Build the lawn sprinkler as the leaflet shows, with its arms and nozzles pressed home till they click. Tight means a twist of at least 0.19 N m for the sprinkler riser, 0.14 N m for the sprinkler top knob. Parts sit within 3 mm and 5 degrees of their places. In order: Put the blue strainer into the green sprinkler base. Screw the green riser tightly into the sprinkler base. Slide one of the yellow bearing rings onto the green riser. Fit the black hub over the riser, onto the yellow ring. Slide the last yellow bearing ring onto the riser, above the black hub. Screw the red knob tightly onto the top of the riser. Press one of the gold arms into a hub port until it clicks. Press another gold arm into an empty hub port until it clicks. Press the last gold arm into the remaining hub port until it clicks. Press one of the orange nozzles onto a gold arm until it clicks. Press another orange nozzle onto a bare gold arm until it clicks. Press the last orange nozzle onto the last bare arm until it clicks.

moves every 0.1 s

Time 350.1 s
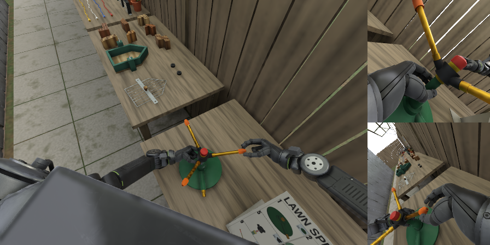C556 R557642310409541500513530594025t512521604i520558605m505558605r492534555l482533550e617590223 L519669312586504449449501414015t513475604i520447605m505447606r491464547l482465543e435624268

R496500498501503496500t500503500i500497500m500498500
R495500498501502496500t500505500i500495500m500496500 Lt503481493i498513495
R495500498501501498500t500505500m500496500
Rt500505500i500495500m500496500
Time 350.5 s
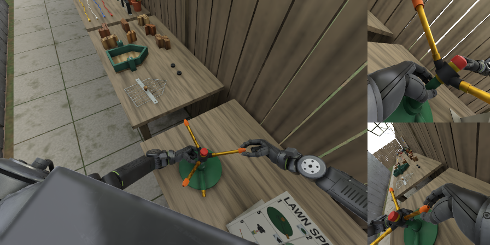C556 R556642310410544503517529594016t512525605i520553605m505555605r492534555l482533550e618588224 L519669312586504449449501414015t513475604i520447605m505447605r491464547l482465543e435624268

R497500498501500500500t500504500i500495500m500496500
Rt500501500i500498500m500496500
R499499499500500500500t500499500i500500499m500495501
Rt501504499i500497499m500499500
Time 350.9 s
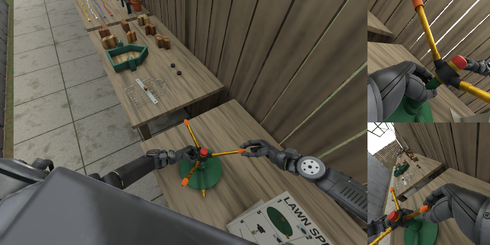C556 R556642310410544503517528594014t512525605i520551605m505551606r492534555l482533550e618588224 L519669312586504449449501414015t513475604i520447605m505447605r491464547l482465543e434624268

Rt501511497i499494499m500498499r500500499l500500499
Rt501514496i499493499m500498498r500500497l500500498
Ri499494498m500496497
R499499499i499493498l501500498
